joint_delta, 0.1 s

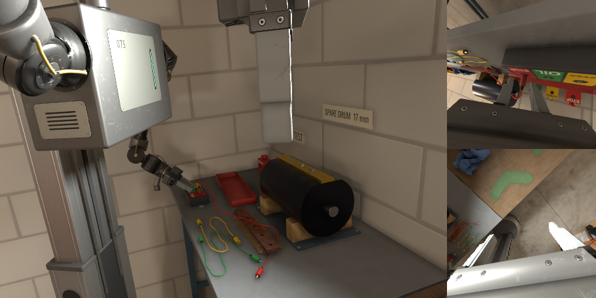R joints -34 136 37 105 -73 34 138, 476 -417 534, 0 0 -100, 0 -100 0, 110. L joints -52 51 -55 79 72 17 -116, 41 497 72, 84 -3 -54, 1 100 -3, 32. Torso joints 937. Base. Camera 486 -689 577, -22 94 -26, 97 21 -9

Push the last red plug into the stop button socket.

R498502500497501501499500 L485543469568449526567500 B500500500
